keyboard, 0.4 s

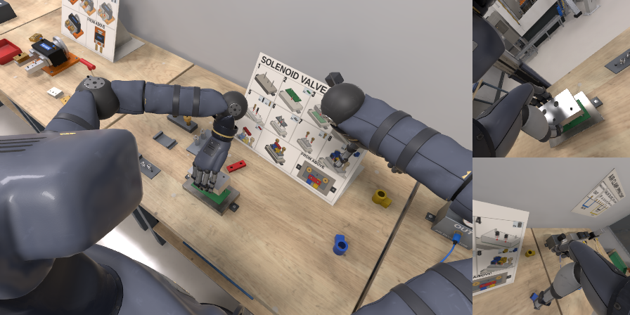R 275 547 401, 0 100 0, 100 0 7, 96, tips 15 -12 123, 21 106 124, 4 106 125, -13 107 122, -28 104 102. L -97 703 477, 0 100 0, 62 0 79, 49, tips 16 -15 125, 21 -80 126, 4 -80 125, -12 -80 122, -28 -88 110. Base. Camera 799, -2 79 61, 100 3 0

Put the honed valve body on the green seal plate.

L> a1 f3 i1 e1 j1 x15
